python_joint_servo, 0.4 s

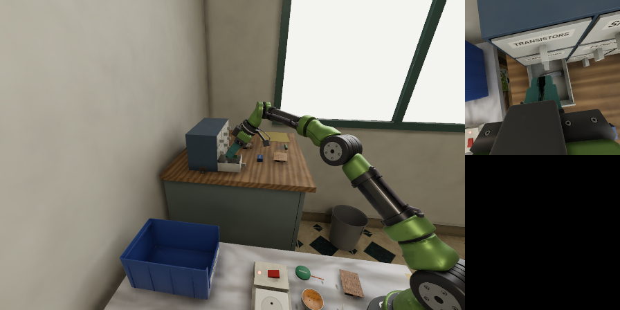R joints 10 52 9 36 -6 84 -77, 652 16 73, 40 38 -83, 70 -72 1, 12. Camera 54 445 405, 73 -54 -42, -59 -81 0
arm.servo_j([0.170, 0.902, 0.159, 0.624, -0.098, 1.464, -1.342])
arm.gripper.move(0.012)

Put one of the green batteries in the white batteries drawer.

arm.servo_j([0.185, 0.883, 0.173, 0.770, -0.056, 1.327, -1.333])
arm.gripper.move(0.000)
